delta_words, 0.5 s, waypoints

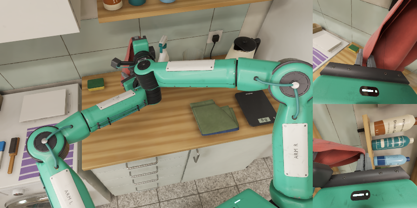R -82 516 635, -23 16 96, -3 -99 16, 3. L -143 688 630, -55 34 76, 81 -1 59, 12. Base. Camera 1871, -1 83 56, 100 2 0

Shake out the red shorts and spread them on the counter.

R right 1 up 1 tipaway 0 close 3 L left 4 up 3 near 1 tipnear 1 cw 1 tipleft 2 close 12
